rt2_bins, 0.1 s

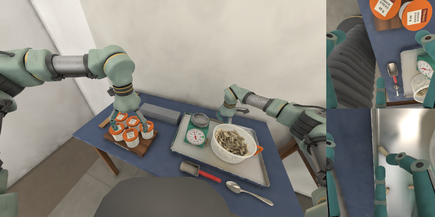R 611 -401 846, 16 -21 -96, -56 78 -27, 62, tips 0 -86 146, 16 9 146, -12 6 147. L 420 126 1029, 0 0 -100, 100 -9 0, 119, tips 0 68 147, 59 -33 147, -59 -34 147. Base. Head 0 40. Camera 111 -1 1367, 76 0 -65, 0 -100 0

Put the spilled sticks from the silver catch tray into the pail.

0 128 128 128 128 128 128 132 128 128 128 128 128 128 128 128 128 128 128 128 128 128 128 40 128 128 128 128 128 128 128 128 128 128 128 128 128 128
